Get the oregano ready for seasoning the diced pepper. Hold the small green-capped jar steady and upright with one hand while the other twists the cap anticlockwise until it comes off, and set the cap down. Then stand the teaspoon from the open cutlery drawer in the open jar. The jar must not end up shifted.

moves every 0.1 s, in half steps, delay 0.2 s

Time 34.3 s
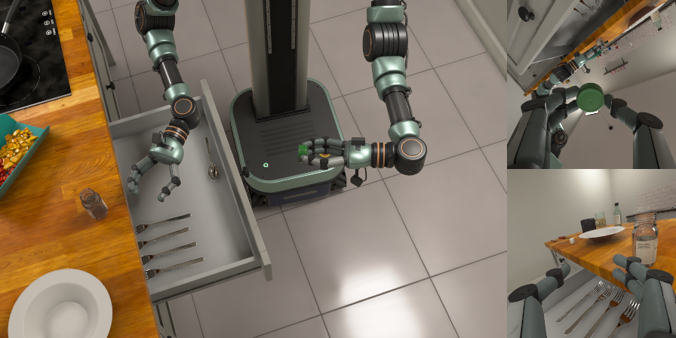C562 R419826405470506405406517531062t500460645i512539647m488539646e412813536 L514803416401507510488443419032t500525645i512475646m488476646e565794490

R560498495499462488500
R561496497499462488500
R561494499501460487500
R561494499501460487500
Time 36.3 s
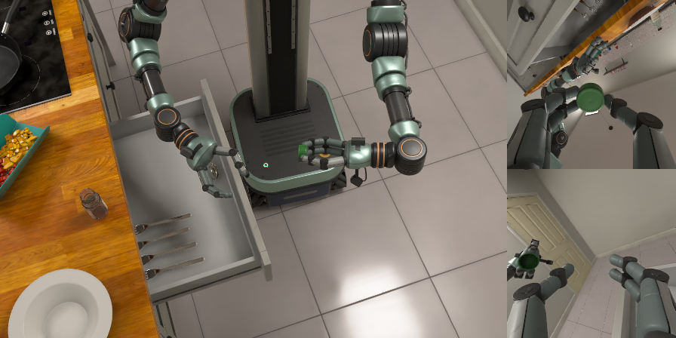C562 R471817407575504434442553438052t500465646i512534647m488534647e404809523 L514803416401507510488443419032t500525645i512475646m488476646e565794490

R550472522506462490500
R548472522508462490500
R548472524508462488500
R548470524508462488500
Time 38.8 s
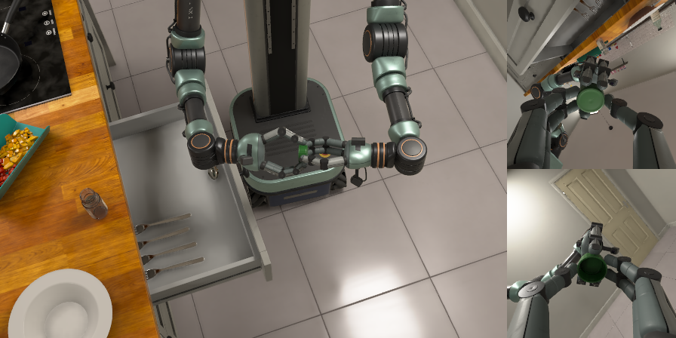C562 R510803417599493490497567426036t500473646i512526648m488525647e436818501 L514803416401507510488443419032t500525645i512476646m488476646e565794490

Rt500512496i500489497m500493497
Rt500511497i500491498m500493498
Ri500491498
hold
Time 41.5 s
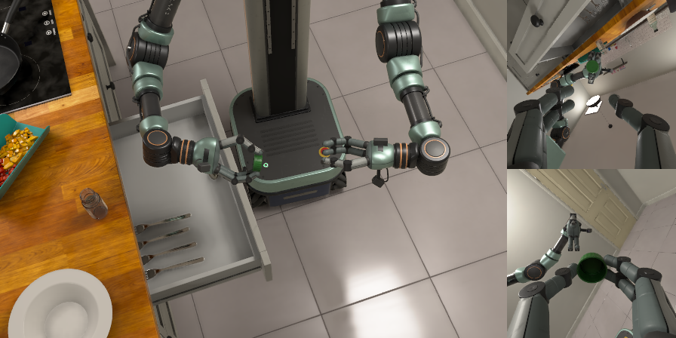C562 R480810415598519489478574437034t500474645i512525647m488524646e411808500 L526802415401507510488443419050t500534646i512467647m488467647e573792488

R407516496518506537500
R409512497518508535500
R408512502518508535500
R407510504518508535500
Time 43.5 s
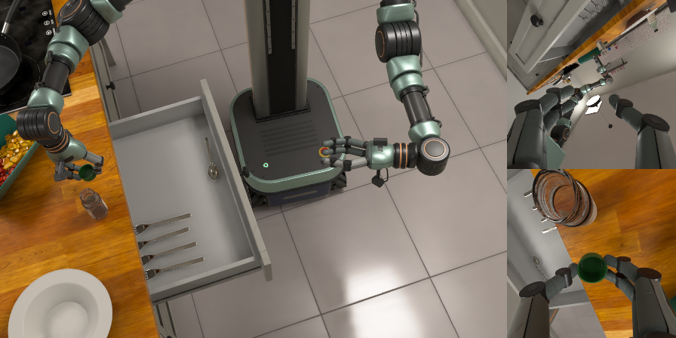C562 R374820418511599501401511499033t500474645i512525647m488524647e381770496 L526802415401507510488443419050t500534646i512467647m488467647e573792488

R470542494499504513500
R492544500
R501532504
R503520503
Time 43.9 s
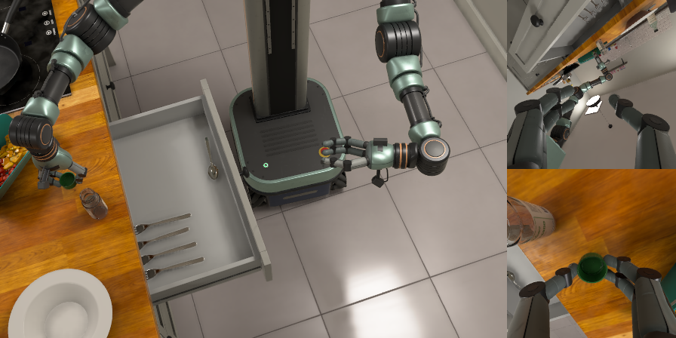C562 R363828416500600501400500505033t500474645i512525647m488524647e384774492 L526803415401507510488443419050t500534646i512467647m488467647e573792488

R503514503
R503512503
hold
hold
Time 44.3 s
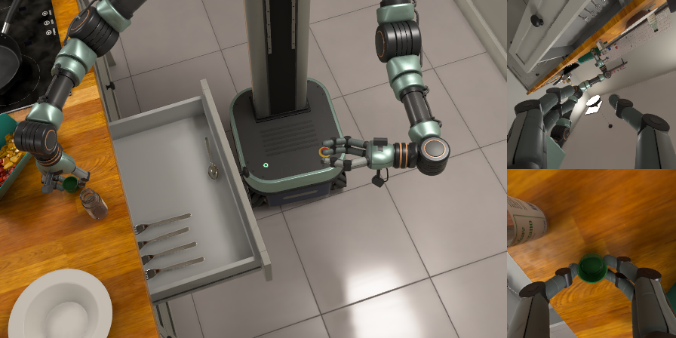C562 R363832416500600501400500505033t500474645i512525647m488524647e386776492 L526802415401507510488443419050t500534646i512467647m488467647e573792488

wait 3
R503496503
hold
hold
R503496503
R503498503
Rt500510497i500491498m500493498
Rt500503499i500497499m500498499
Rt500499500i500501500m500501500
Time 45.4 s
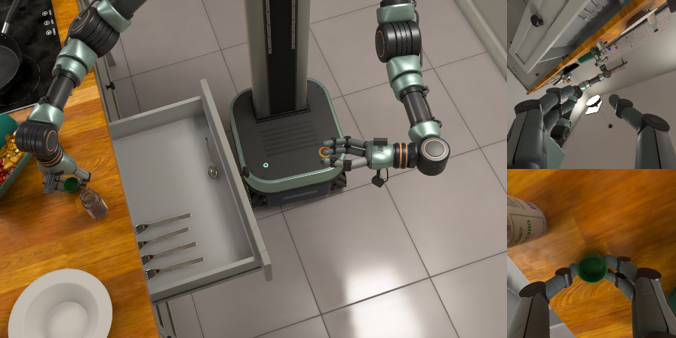C562 R363833416500600501400500505033t500474645i512525647m488524647e386777492 L526802415401507510488443419050t500534646i512467647m488467647e573792488

Rt500498500i500502500m500502500
Rt500497500i500503500m500503500
Rt500496500i500504500m500504500
Rt500494500i500506500m500507500
Rt500496500
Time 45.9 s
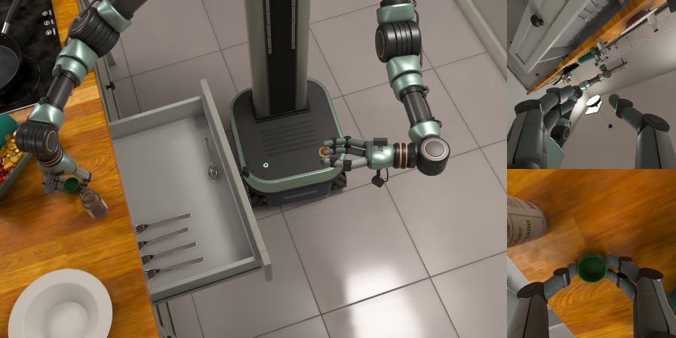C562 R363833416500600501400500505040t500471645i512528647m488526647e386777492 L526802415401507510488443419050t500534646i512467647m488467647e573792488

hold
hold
R503494503
R503480503
R508464507500502500500
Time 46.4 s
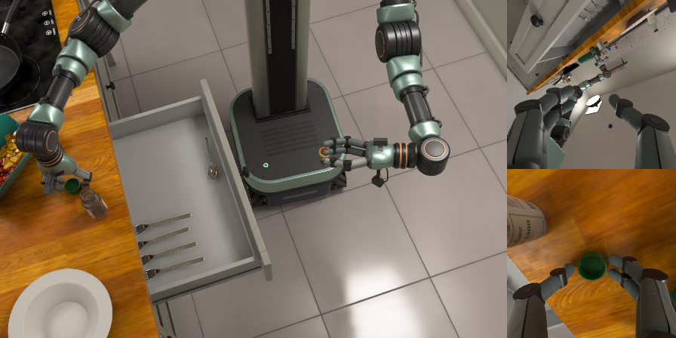C562 R363833416500600501400500505049t500466645i512533647m488533647e386777492 L526802415401507510488443419050t500534646i512467647m488467647e573792488

R532456514504508499500
R558456522508514500500
R584464529510520500500
R596474534510522500500
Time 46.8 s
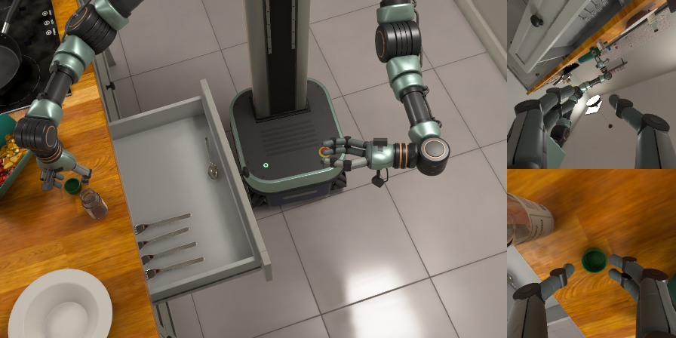C562 R366828417500600502400500507050t500466645i512533647m488533647e384775494 L526802415401507510488443419050t500534646i512467647m488467647e573792488

R603488541510524500500
R600502544510524498500
R598520546511526495500
R592532545511528495500
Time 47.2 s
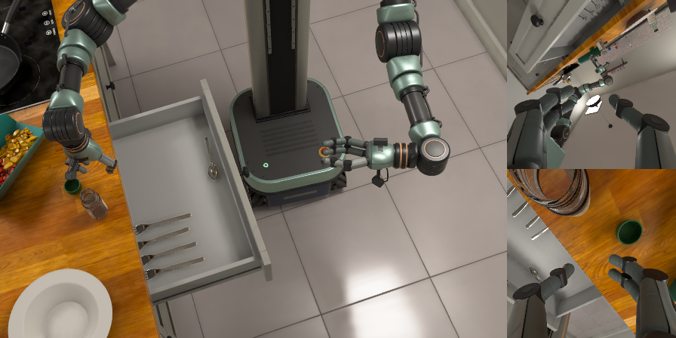C562 R384823423500600508402498522050t500466645i512533647m488533647e382774497 L526802415401507510488443419050t500534646i512467647m488467647e573792488

R586546547511528494500
R580552546509526494500
R578558548511526494500
R576560549511526494500
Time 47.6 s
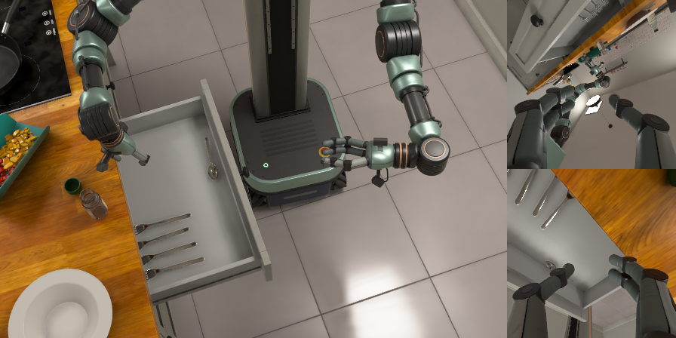C562 R405831433506599516409498542050t500466645i512533647m488533647e385782502 L526803415401507510488443419050t500534646i512467647m488467647e573792488

R572560548508526492500
R573560552508528492500
R573554554509528494500
R576552555509528494500
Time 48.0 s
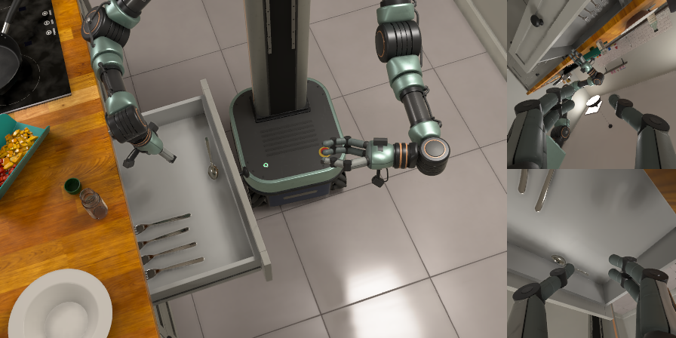C562 R420842442513597521418499557050t500466645i512533647m488533647e389790506 L526802415401507510488443419050t500534646i512467647m488467647e573792488

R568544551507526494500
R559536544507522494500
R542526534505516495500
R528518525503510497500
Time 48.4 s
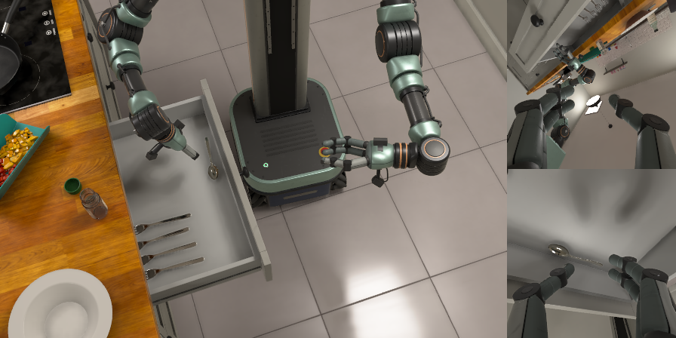C562 R435853452521595523430498572050t500466645i512533647m488533647e395800514 L526802415401507510488443419050t500534646i512467647m488467647e573792488

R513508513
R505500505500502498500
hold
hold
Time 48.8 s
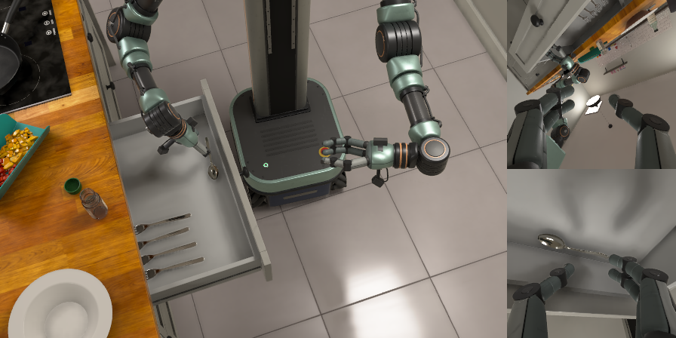C562 R441858458525594524437497577050t500466645i512533647m488533647e398804518 L526802415401507510488443419050t500534646i512467647m488467647e573792488

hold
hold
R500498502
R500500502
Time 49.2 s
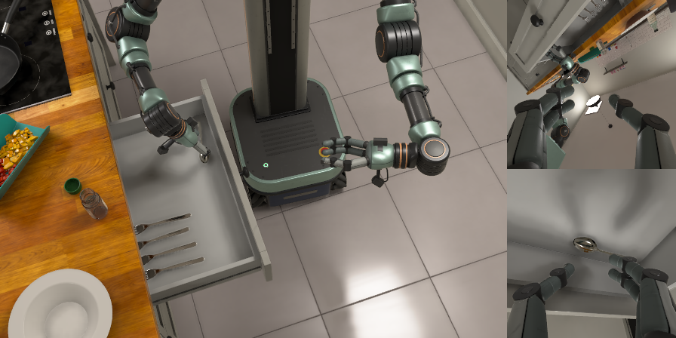C562 R441858457526594524437498578050t500466645i512533647m488533647e398803518 L526802415401507510488443419050t500534646i512467647m488467647e573792488

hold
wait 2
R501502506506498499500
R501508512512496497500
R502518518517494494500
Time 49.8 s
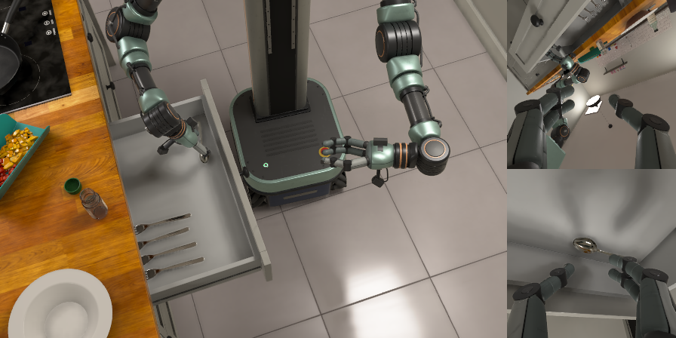C562 R441858457526594524437498578050t500466645i512533647m488533647e398803518 L526802415401507510488443419050t500534646i512467647m488467647e573792488

R501522522523494491500
R501524522523494491500
R502522520519494494500
R503522514513496495500
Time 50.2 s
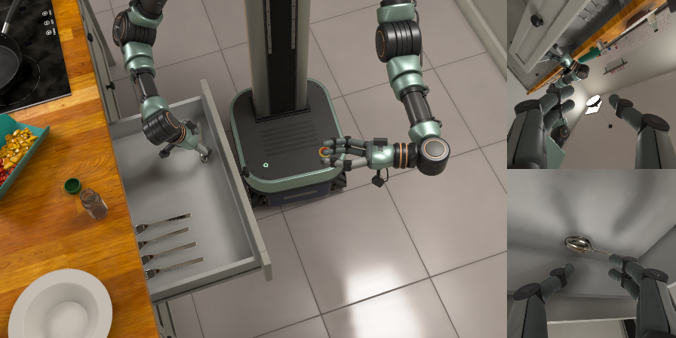C562 R441861460529589535434492575050t500466645i512533647m488533647e402807517 L526802415401507510488443419050t500534646i512467647m488467647e573792488

R502522510508498498500
R501522506
R503520503500500500500
R502512502
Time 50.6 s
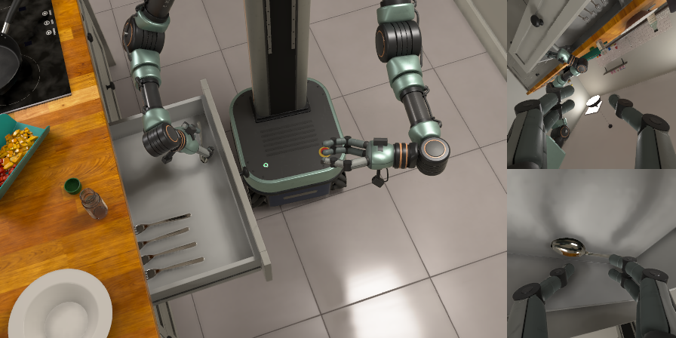C562 R441866463531583545431487572050t500466645i512533647m488533647e408810515 L526802415401507510488443419050t500534646i512467647m488467647e573792488

hold
hold
hold
R506500501
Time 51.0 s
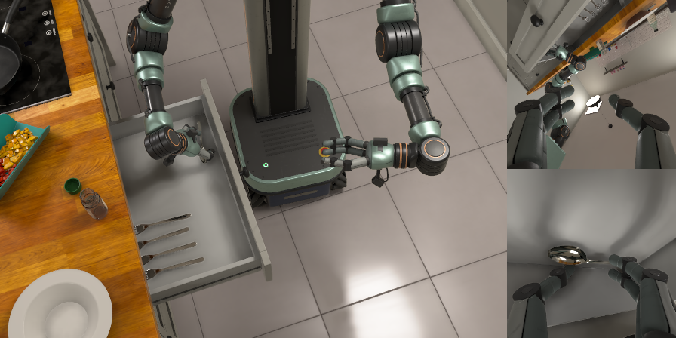C562 R442869464532583546431487571050t500466645i512533647m488533647e409811515 L526802415401507510488443419050t500534646i512467647m488467647e573792488

R510504500
R510506500500498500500
R506508501498496500500
R498504500495490503500
R491502498491484506500
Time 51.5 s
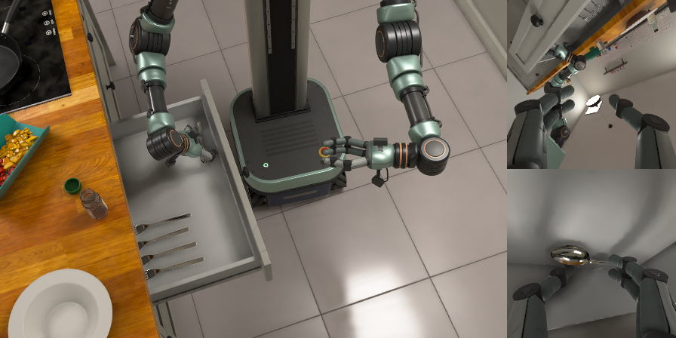C562 R443870463531583546431487571050t500466645i512533647m488533647e411812515 L526802415401507510488443419050t500534646i512467647m488467647e573792488

R484502493490478508500t500498501
R483502489486474511500
R483502489484470512500
R483502489482468510500
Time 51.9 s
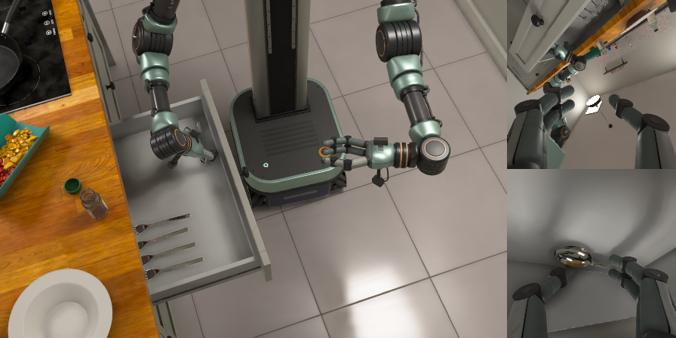C562 R442871462525586544424489564049t500467645i512533647m488533647e413813514 L526802415401507510488443419050t500534646i512467647m488467647e573792488

R481502490480470511500t500497501
R481502490477470509500
R484502491477470509500t500497500
R484502491477470509500
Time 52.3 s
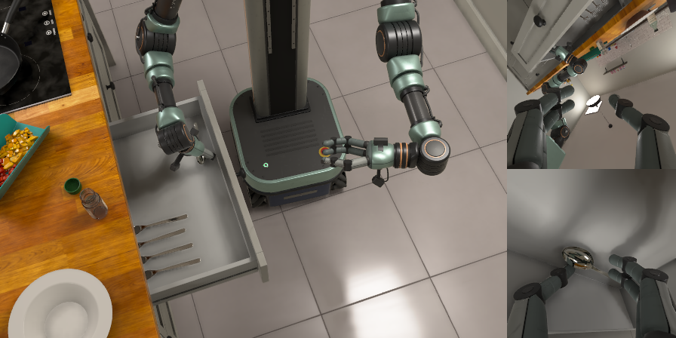C562 R438871459510593536412491547049t500467646i512533647m488533647e414814516 L526802415401507510488443419050t500534646i512467647m488467647e573791488

R484502493479470507500
R484502493479470505500
R487502495478472503500t500501500
R487502497478474503500
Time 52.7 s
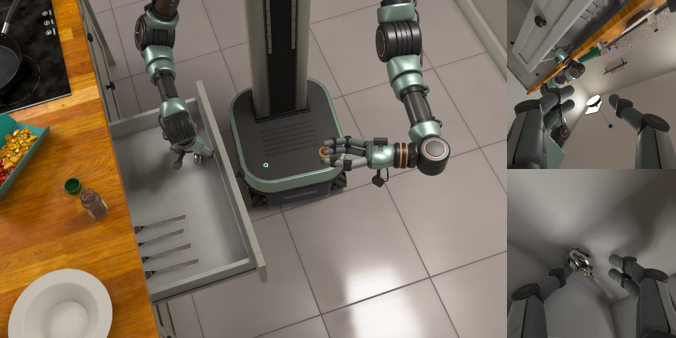C562 R435871457500598522405493529052t500464645i512533647m488533647e413814521 L526802415401507510488443419050t500534646i512467647m488467647e573791488

R489502496480478502500t500502500
R493502497484480500500t500504500i500496499m500497500 L500498502
R503500497489484494500t500505500
R512496497492490490500t500505500i500497500
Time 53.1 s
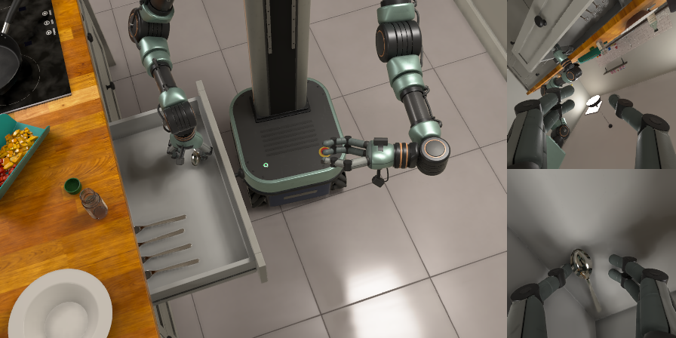C562 R433871455496600507401495512053t500463645i512533647m488533647e409812527 L526802415401507510488443419050t500534646i512467647m488467647e573792488

R512494499494496489500t500502500i500498500m500498500
R511492502498498490500t500506499i500495499m500494499
Rt500501500i500500501m500499500
R502496502500500498500i500501500m500501500
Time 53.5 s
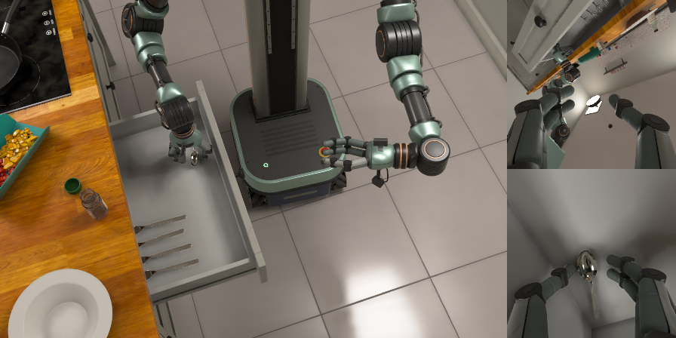C562 R434871454502600500400502504045t500468646i512530647m488530647e405809529 L526803415401507510488443419050t500534646i512467647m488467647e573791488

hold
Ri500501500
Rt500503500i500497500m500497500
R502500502500498500500t500505499i500496499m500496499
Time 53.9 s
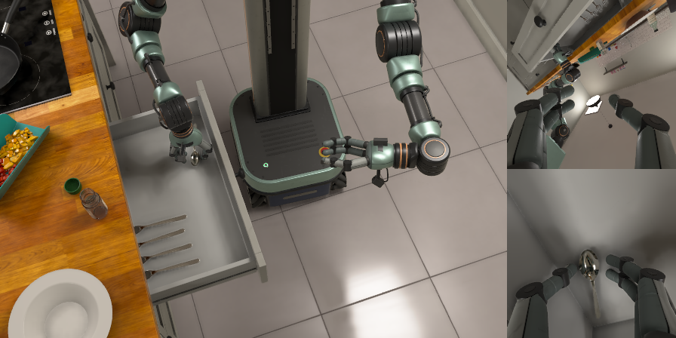C562 R435871454505600500400505504042t500470645i512529646m488529646e404808529 L526802415401507510488443419050t500534646i512467647m488467647e573791488

R502502502t500513497i500490498m500490498
R502502502t500519494i500485496m500486496
R502502502t500497501i500501501m500501501
R500502502i500506502m500505502
R500498502t500490503i500507502m500506502
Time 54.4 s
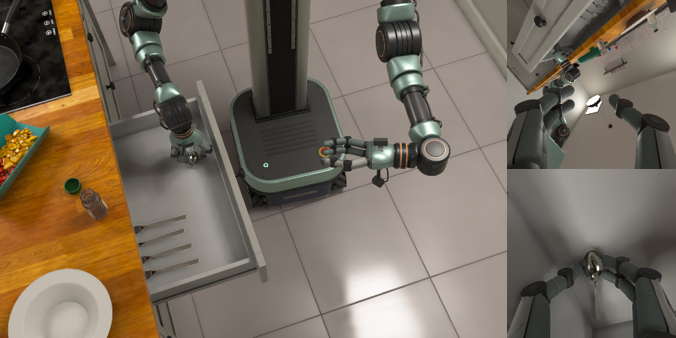C562 R435871454505600500400505503023t500481643i512521645m488521645e404809529 L526802415401507510488443419050t500534646i512467647m488467647e573791488

Rt500496501m500504501
hold
Ri500501500m500501500
hold
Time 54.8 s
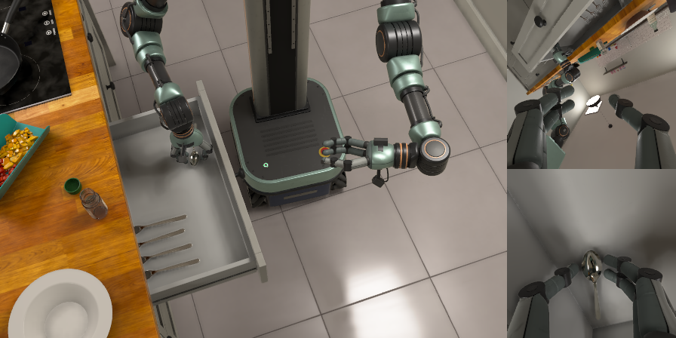C562 R435871454505600500400505503037t500472646i512526647m488526647e404809529 L526802415401507510488443419050t500534646i512467647m488467647e573791488

hold
Rt500505500i500495500m500495500
hold
Rt500505500i500495500m500495500
Rt500505500i500495500m500495500
Rt500505500i500495500m500495500
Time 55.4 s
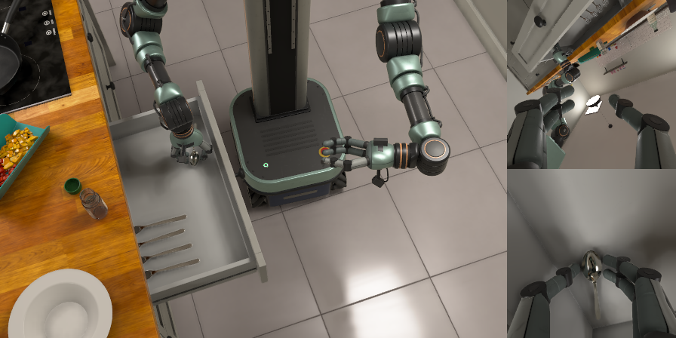C562 R435871454505600500400505503031t500476646i512523647m488523647e404809529 L526802415401507510488443419050t500534646i512467647m488467647e573791488

Rt500501500i500498500m500499500
Rt500508497i500495498m500494498
Rt500516494i500489496m500488496
Rt500522490i500484493m500483493
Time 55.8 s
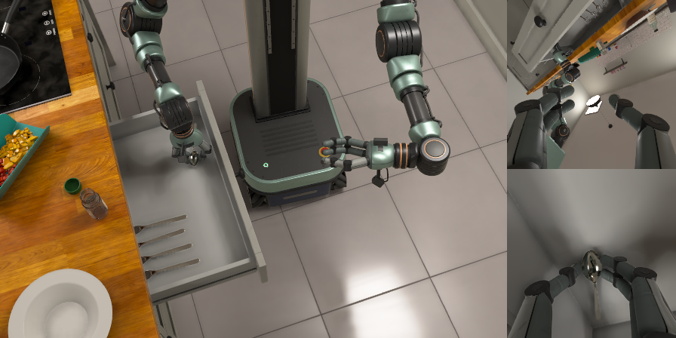C562 R435871454505600500400505503025t500478646i512520647m488521647e404809529 L526802415401507510488443419050t500534646i512467647m488467647e573791488

Ri500484494
Rt500512495i500488496m500488496
Rt500509497
hold
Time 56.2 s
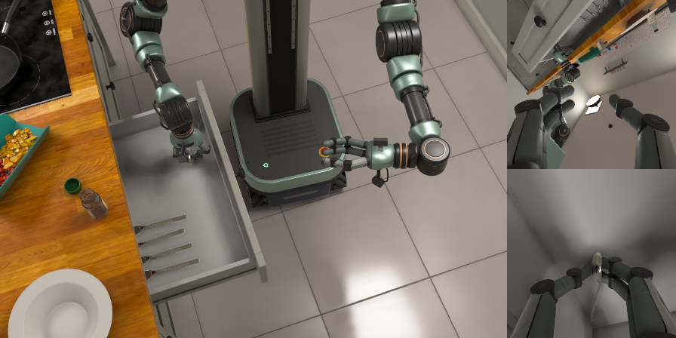C562 R435871454505600500400505503001t500493640i512511643m488511643e404809529 L526802415401507510488443419050t500534646i512467647m488467647e573791488

Rt500510496i500489496m500489496
Rt500511495
R503498503
R503494503
